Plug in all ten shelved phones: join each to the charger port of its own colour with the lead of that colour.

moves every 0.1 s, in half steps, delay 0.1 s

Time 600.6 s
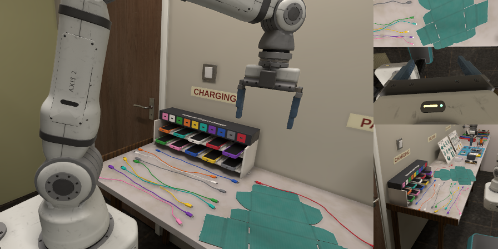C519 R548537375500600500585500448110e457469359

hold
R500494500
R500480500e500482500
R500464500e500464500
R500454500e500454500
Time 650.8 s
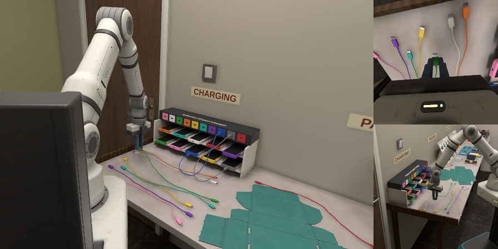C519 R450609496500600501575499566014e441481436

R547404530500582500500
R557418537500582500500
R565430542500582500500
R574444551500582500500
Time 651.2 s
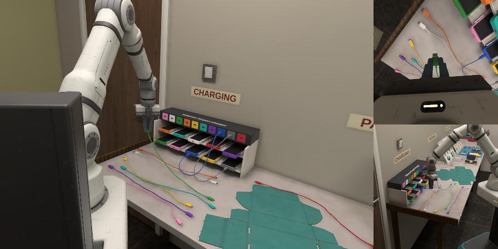C519 R461591503500600501599500513014e445477431

R582460559500582500500
R588482570500580500500
R588500579501574499500
R578516580501558499500
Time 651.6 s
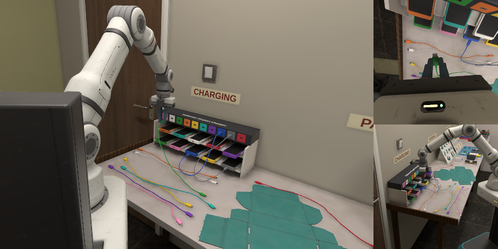C519 R479586517500600500591500457014e454486438

R565524573501540499500
R545520556501520499500
R530510538
R514502520
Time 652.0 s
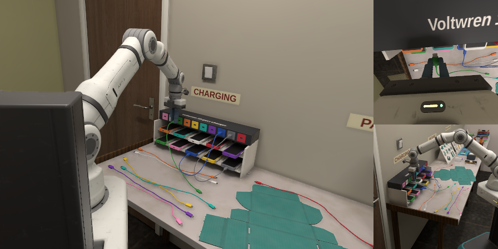C519 R490590529500600500581500441014e460498447

hold
hold
hold
hold
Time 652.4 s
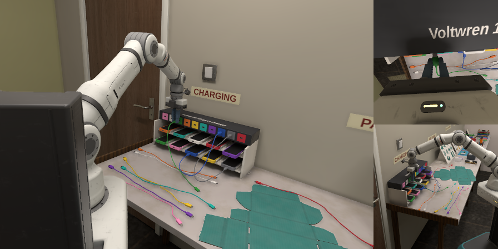C519 R490590530501600501581500442014e460499448

hold
R506500503
R510500507
R511500508
R509500508
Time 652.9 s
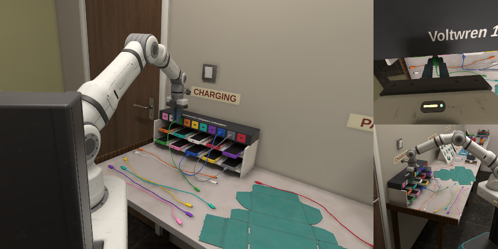C519 R492590531501600501581500442014e461501449

R507500510
R509500511
R513500516
R514500520
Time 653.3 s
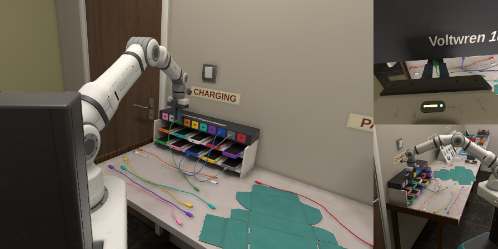C519 R493590533500600500581500442014e462504450

hold
hold
R509500511
hold
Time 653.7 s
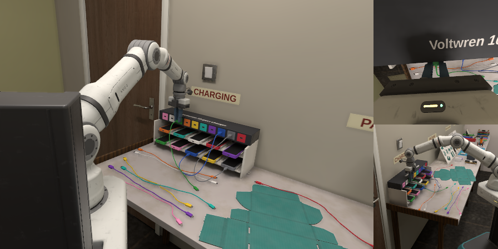C519 R493590534500600499581500442014e462505451

R507500510
R504500504
R500500500503500497510
hold
hold
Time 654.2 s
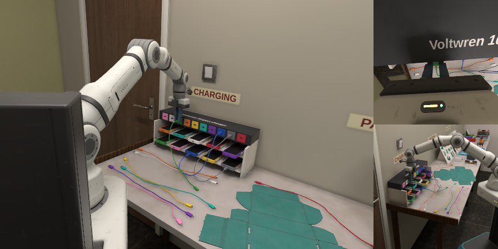C519 R493590534501600500581500442014e462504450

hold
hold
hold
R503482492
R506468477500504500500
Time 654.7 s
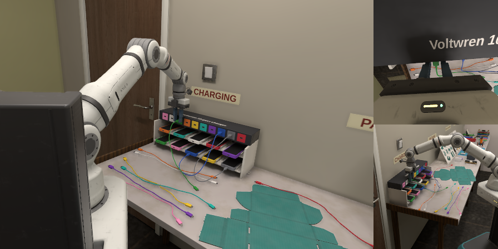C519 R493590534501600500581499442024e462503450

R515466445501516501500
R525476412501532501497
R533490387500548500500
R533502375497560500500
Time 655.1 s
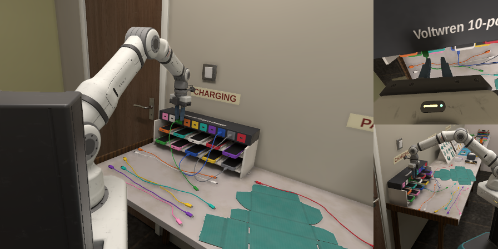C519 R497584520501600501571501430021e463489439

R533514373499568501500
R535518374500574500500
R536522373500580500500
R535524374499584501500
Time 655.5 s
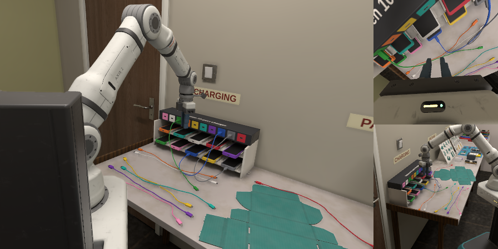C519 R505587494501600501528501404021e465478424

R535530377499586501500
R533536378497584500500
R532546382499582499500
R531556387500578500500
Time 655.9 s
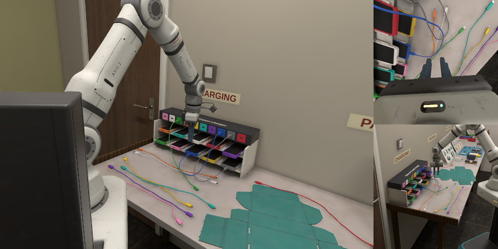C519 R512594468500600500467500405021e469473414

R528570395500574500500
R525582407500566500500
R520594429497554500500
R514596452497542500500
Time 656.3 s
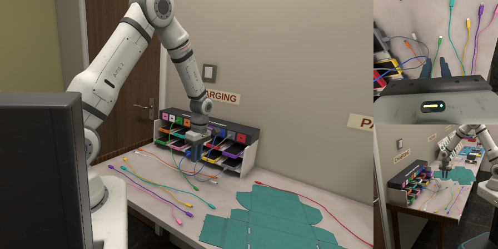C519 R517610447500600501425500434021e479477411

R507580476500526500500
R503554489
R500526497
R500508500499500499500
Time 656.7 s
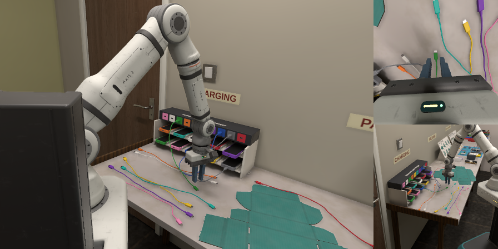C519 R519625442500600500415500447021e486484415

hold
hold
R497508506
R496516510500502500500
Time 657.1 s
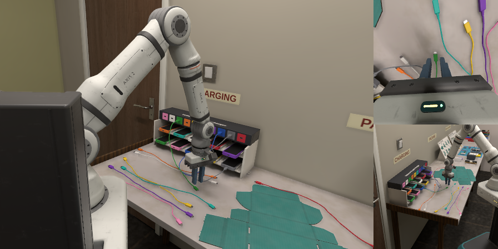C519 R519625442500600500415500447021e486485416

R496528510
R499534504500502500500
R499532501
R500524500
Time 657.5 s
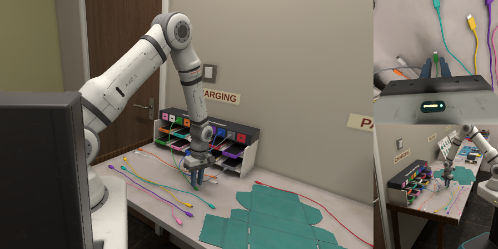C519 R518631444500600500415500448021e489489419

R500516500
R500508500
R500504500
hold
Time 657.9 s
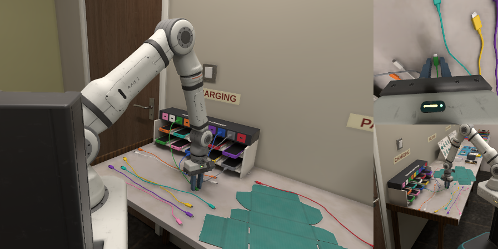C519 R518634444500600500415500448021e490491420

hold
R500502500500500500479
hold
hold
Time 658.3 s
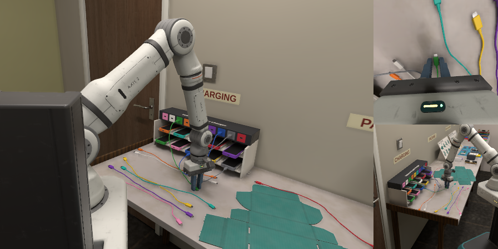C519 R518634444500600500415500448011e490491420

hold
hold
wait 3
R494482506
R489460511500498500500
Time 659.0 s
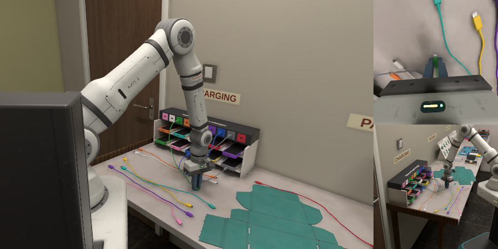C519 R518633444500600500415500448010e489490420

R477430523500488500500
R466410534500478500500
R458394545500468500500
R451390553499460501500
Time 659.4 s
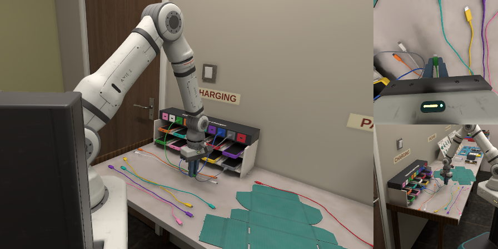C519 R512615451501600500423501436011e476479416

R444392557499454501500
R439396558499450501500
R434402561501446501500
R430408565501444501500
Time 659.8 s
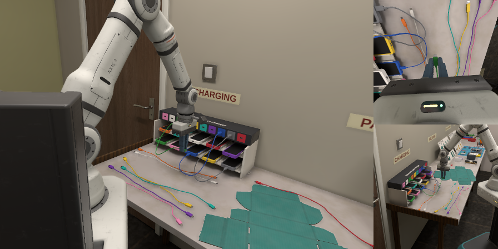C519 R499593463501600500450500413010e461469410

R421418568500440500500
R413430574499438501500
R406450578499438501500
R401472582501438501500
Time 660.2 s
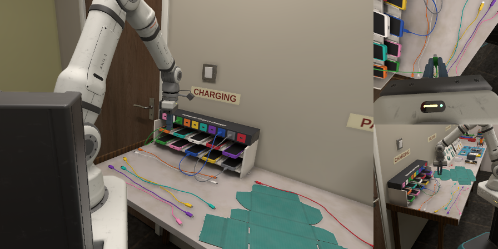C519 R481578478501600500492500400010e450466410

R401500585501436501500
R406524587500438500500
R420552589500440500500
R437574589501442501500
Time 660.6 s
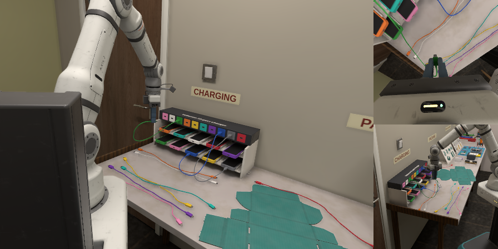C519 R462582496502600500537499407010e444471422

R462592586500446503500
R486602585501448501500
R507610581501454501500
R520612576503458500500
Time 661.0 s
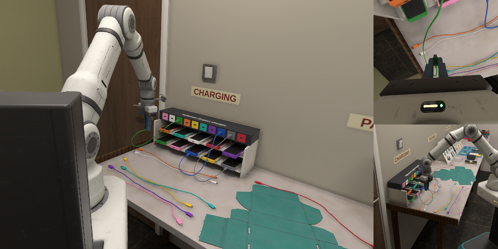C519 R457602514500600500569500427010e444487442

R531604568503466500500
R537592562501476499500
R534568548500488500500
R527546532
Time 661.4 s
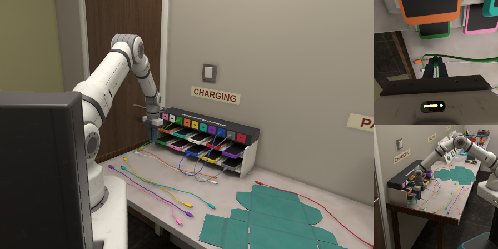C519 R463621527501600500581499442010e448505455

R516520515
hold
hold
R501500499
